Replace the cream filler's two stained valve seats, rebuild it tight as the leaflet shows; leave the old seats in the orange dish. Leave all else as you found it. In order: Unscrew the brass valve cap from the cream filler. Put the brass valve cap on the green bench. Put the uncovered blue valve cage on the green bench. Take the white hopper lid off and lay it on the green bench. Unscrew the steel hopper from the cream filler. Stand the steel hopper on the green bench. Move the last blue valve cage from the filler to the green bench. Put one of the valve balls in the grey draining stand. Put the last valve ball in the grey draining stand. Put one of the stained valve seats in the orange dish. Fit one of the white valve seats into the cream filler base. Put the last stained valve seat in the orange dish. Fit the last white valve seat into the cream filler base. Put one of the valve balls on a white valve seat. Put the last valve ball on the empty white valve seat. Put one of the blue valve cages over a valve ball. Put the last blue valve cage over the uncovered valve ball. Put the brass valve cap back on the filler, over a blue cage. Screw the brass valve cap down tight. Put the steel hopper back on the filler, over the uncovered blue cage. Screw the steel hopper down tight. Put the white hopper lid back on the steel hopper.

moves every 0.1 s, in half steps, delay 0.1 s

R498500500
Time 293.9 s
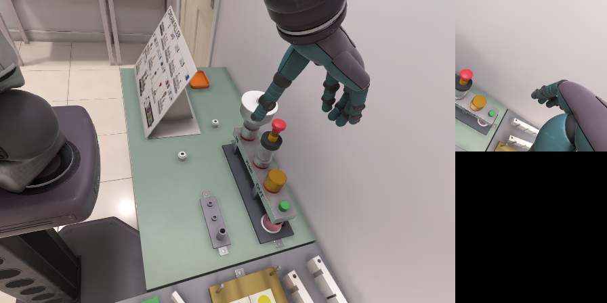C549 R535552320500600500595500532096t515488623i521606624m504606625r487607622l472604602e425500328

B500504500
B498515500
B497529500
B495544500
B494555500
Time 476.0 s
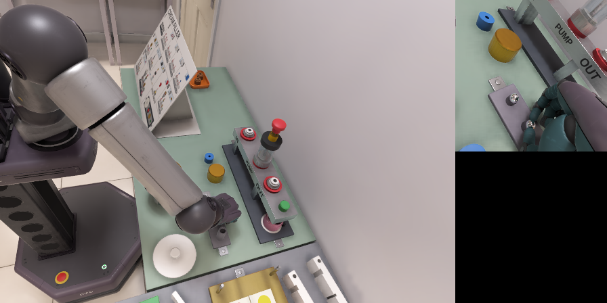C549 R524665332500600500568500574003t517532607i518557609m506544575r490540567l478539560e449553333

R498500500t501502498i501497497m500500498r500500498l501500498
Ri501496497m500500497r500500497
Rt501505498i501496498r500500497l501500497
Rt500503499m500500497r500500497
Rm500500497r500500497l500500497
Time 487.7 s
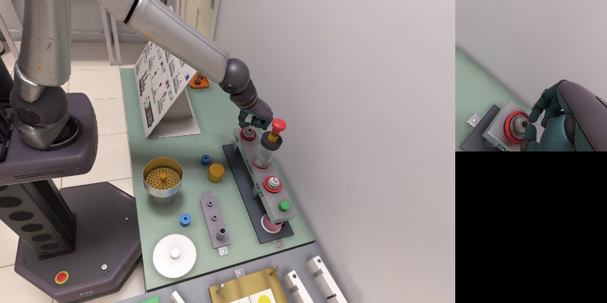C549 R544633393500600500591500541005t517532606i518561608m507544570r491540563l479539558e443538373

Rt500497500m500500504l500500501
Rt500500499i500501500
Ri500499500r499501501
hold
hold
R491496504500486500500
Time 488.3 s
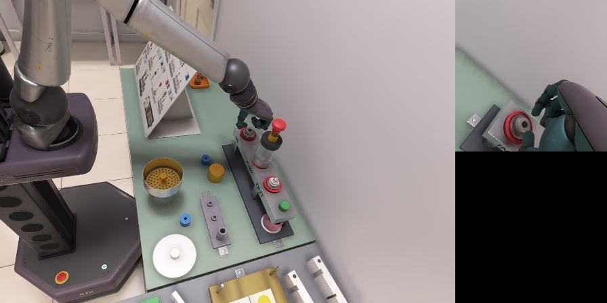C549 R544633393500600500591500541012t517528606i517566608m507544574r490540566l478539559e443538373

R484494511502472500500
R477494516502458500500
R474494517502452498500
R474498519500450498500
R472502519500450500500
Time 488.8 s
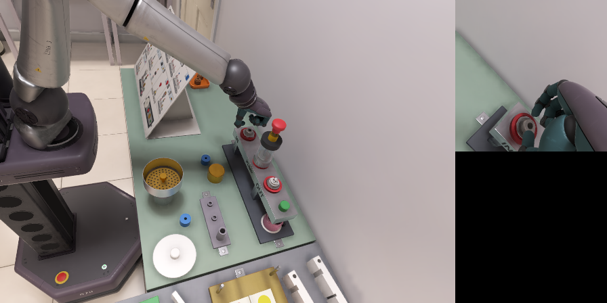C549 R540632396500600500581500559012t517528606i517566608m507544574r490540566l478539559e443539367

R472506519500448500500
R472508517502448500500
R474510517502448500500
R472512517502448500500
R474514517500448500500
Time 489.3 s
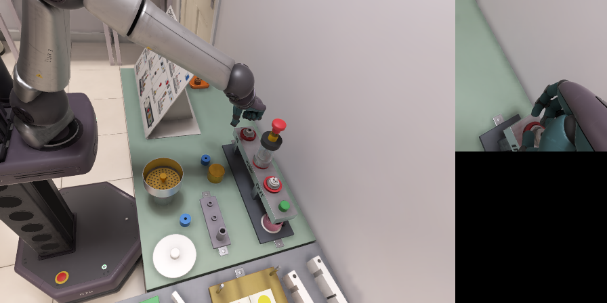C549 R536633400500600500556500583012t517528606i517566608m507544574r490540566l478539559e446541362

R472514517500450500500
R473514515500450500500
R473514515500450500500
R475514515500448500500
R475516515500448500500
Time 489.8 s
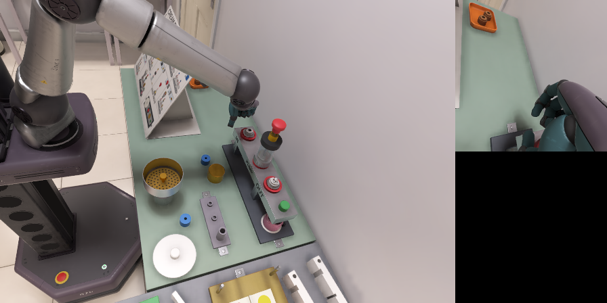C549 R531636403500600500526500597012t517528606i517566608m507544574r490540566l478539559e451544359

R475516515500448500500
R475516515500448500500
R475518515500450500500
R477520514500450500500
R477524512500450502500
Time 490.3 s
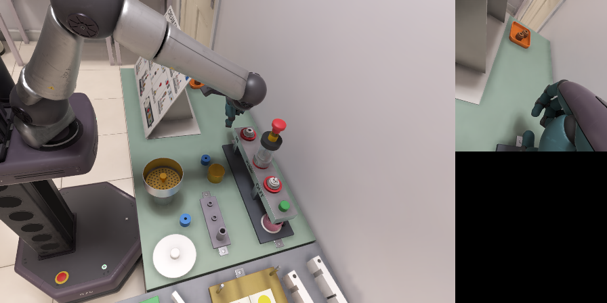C549 R526640406500600500492500600012t517528606i517566608m507544574r490540566l478539559e457548357

R480524510500448502500
R480526508500448500500
R480526508502448500500
R480526508502450500500
R482524507500454500500
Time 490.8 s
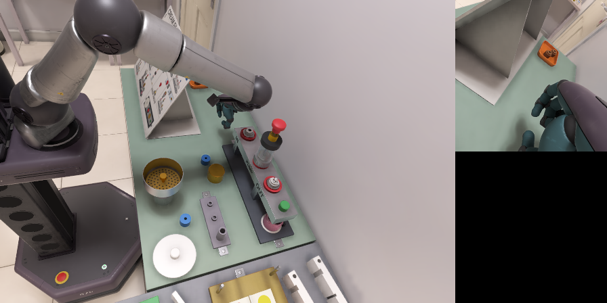C549 R523645408500600500459500591012t517528606i517566608m507544574r490540566l478539559e464554357

R487516506500468500500
hold
R496502501500492500500
hold
R498500500
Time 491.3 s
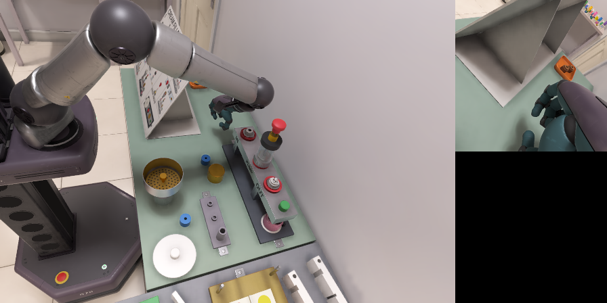C549 R521647409500600500443500582012t517528606i517566608m507544574r490540566l478539559e467556358

hold
R496498497
R487490483
R472482464500502500500
R451468436500504500500
R431458415500506500500
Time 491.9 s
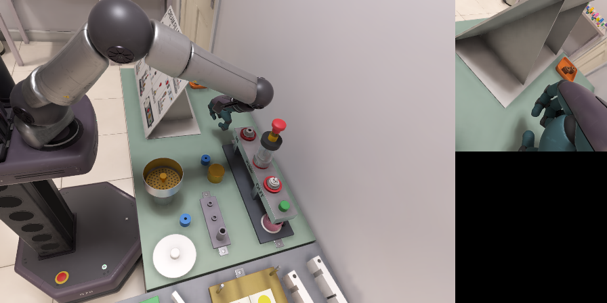C549 R519646406500600500443500582012t517528606i517566608m507544574r490540566l478539559e463553356

R408452407500506500500
R389454411500506500500
R375460421500506500500
R367466429500506502500
R362468432500506502500
